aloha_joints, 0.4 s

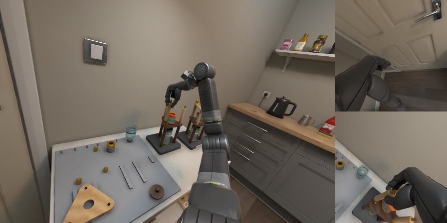R joints -5 83 80 81 71 -107 -4, 336 -674 294, 6 0 -100, 94 -34 6, 11, tips 14 32 125, 22 59 127, 4 57 126, -10 40 66, -21 39 59. L joints 123 16 -53 77 64 -115 50, 568 79 383, 0 0 -100, -100 0 0, 96, tips 15 12 123, 21 -106 124, 4 -106 125, -13 -107 122, -28 -104 102. Torso joints 131. Base. Head -68 17. Camera 160 -90 498, 27 -89 -37, -90 -37 23
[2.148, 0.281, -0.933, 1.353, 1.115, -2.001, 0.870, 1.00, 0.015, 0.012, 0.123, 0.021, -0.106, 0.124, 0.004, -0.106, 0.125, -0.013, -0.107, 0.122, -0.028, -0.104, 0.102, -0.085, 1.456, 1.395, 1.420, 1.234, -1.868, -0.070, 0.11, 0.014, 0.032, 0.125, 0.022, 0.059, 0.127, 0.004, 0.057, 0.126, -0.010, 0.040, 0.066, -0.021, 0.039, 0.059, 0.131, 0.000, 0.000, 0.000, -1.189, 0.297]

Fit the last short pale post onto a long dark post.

[2.148, 0.281, -0.934, 1.352, 1.115, -2.001, 0.870, 1.00, 0.015, 0.012, 0.123, 0.021, -0.106, 0.124, 0.004, -0.106, 0.125, -0.013, -0.107, 0.122, -0.028, -0.104, 0.102, -0.079, 1.442, 1.406, 1.416, 1.215, -1.882, -0.099, 0.00, 0.016, 0.044, 0.121, 0.021, 0.055, 0.126, 0.004, 0.053, 0.125, -0.010, 0.041, 0.066, -0.021, 0.039, 0.059, 0.131, 0.000, 0.000, 0.000, -1.186, 0.298]
